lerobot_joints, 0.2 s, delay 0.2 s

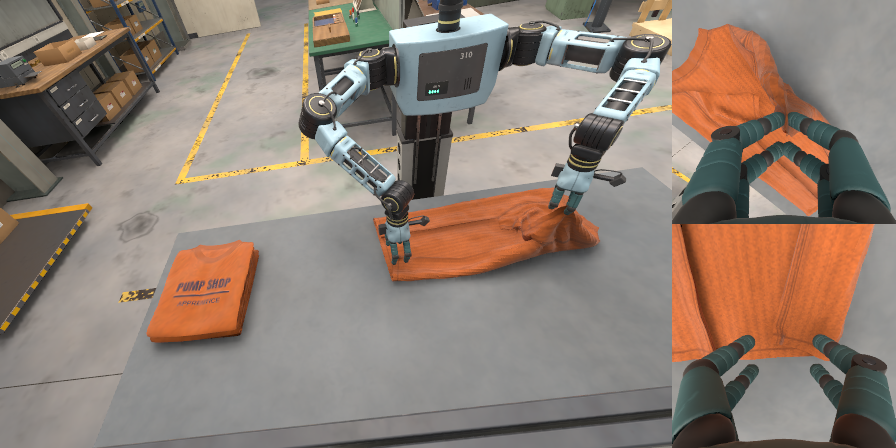R joints 89 44 -120 93 87 -59 47, 475 -229 862, 0 0 -100, 100 6 0, 59, tips 19 -38 131, 19 38 131, -19 38 131, -19 -37 131. L joints 91 46 -99 96 -91 81 13, 502 201 992, 1 0 -100, 80 -60 1, 0, tips 18 10 128, 19 -6 127, -19 -5 127, -19 5 127. Torso joints 771. Base. Camera 1087 -351 1635, -70 -6 -71, 6 99 -13
{"right_j1.pos": 88.8, "right_j2.pos": 44.4, "right_j3.pos": -120.1, "right_j4.pos": 93.2, "right_j5.pos": 86.9, "right_j6.pos": -59.1, "right_j7.pos": 46.8, "right_grip.pos": 53, "right_thumb_x.pos": 18.6, "right_thumb_y.pos": -37.7, "right_thumb_z.pos": 131.0, "right_index_x.pos": 18.6, "right_index_y.pos": 37.7, "right_index_z.pos": 131.1, "right_middle_x.pos": -18.6, "right_middle_y.pos": 37.8, "right_middle_z.pos": 131.0, "right_ring_x.pos": -18.6, "right_ring_y.pos": -37.4, "right_ring_z.pos": 131.0, "left_j1.pos": 91.1, "left_j2.pos": 45.9, "left_j3.pos": -99.3, "left_j4.pos": 95.9, "left_j5.pos": -90.7, "left_j6.pos": 80.9, "left_j7.pos": 13.3, "left_grip.pos": 0, "left_thumb_x.pos": 18.4, "left_thumb_y.pos": 9.7, "left_thumb_z.pos": 128.4, "left_index_x.pos": 18.6, "left_index_y.pos": -6.2, "left_index_z.pos": 127.2, "left_middle_x.pos": -18.6, "left_middle_y.pos": -5.2, "left_middle_z.pos": 127.1, "left_ring_x.pos": -18.6, "left_ring_y.pos": 4.8, "left_ring_z.pos": 127.3, "t1.pos": 771.1, "forward.pos": 0.0, "left.pos": 0.0, "turn_left.pos": 0.0}

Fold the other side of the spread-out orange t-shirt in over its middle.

{"right_j1.pos": 88.9, "right_j2.pos": 44.4, "right_j3.pos": -120.1, "right_j4.pos": 93.3, "right_j5.pos": 86.9, "right_j6.pos": -59.1, "right_j7.pos": 46.8, "right_grip.pos": 53, "right_thumb_x.pos": 18.6, "right_thumb_y.pos": -37.6, "right_thumb_z.pos": 131.0, "right_index_x.pos": 18.6, "right_index_y.pos": 37.9, "right_index_z.pos": 131.3, "right_middle_x.pos": -18.6, "right_middle_y.pos": 37.9, "right_middle_z.pos": 131.5, "right_ring_x.pos": -18.6, "right_ring_y.pos": -37.8, "right_ring_z.pos": 131.0, "left_j1.pos": 90.3, "left_j2.pos": 55.4, "left_j3.pos": -101.9, "left_j4.pos": 115.1, "left_j5.pos": -95.0, "left_j6.pos": 79.3, "left_j7.pos": 23.4, "left_grip.pos": 0, "left_thumb_x.pos": 18.4, "left_thumb_y.pos": -8.3, "left_thumb_z.pos": 118.5, "left_index_x.pos": 18.6, "left_index_y.pos": 18.7, "left_index_z.pos": 111.2, "left_middle_x.pos": -18.6, "left_middle_y.pos": 18.8, "left_middle_z.pos": 111.1, "left_ring_x.pos": -18.6, "left_ring_y.pos": -19.1, "left_ring_z.pos": 111.3, "t1.pos": 770.3, "forward.pos": -0.3, "left.pos": 0.0, "turn_left.pos": 0.0}
